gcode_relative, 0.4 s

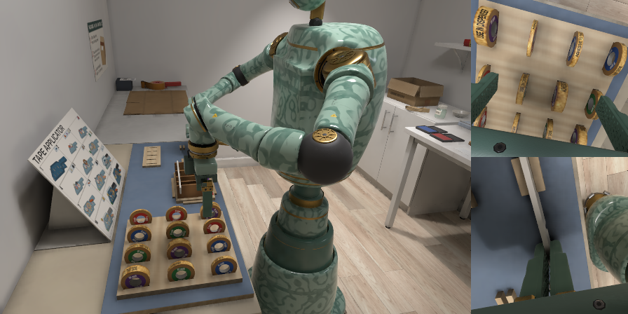R 372 -308 34, 0 -1 -100, -100 -5 1, 4. L 399 276 170, 0 0 -100, -6 100 0, 110. Base. Camera 448 948 602, -17 -89 -43, -99 17 4

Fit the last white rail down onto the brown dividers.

T1 G91 G1 X0.6 Y0.6 Z22.0 A0.0 B0.0 C0.0 S0.0
